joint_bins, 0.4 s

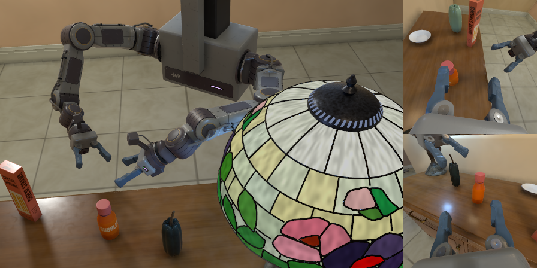R joints 120 27 15 89 -48 -5 102, 532 -97 119, 51 83 -22, 85 -45 26, 72. L joints 105 28 84 68 36 -25 80, 572 47 181, 41 -74 -53, -90 -41 -13, 72. Torso joints 307. Base. Camera 1141 577 983, -66 -35 -67, -46 89 -1

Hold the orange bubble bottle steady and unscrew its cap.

102 114 161 118 146 181 158 255 116 129 138 128 120 153 155 255 128 128 128 128
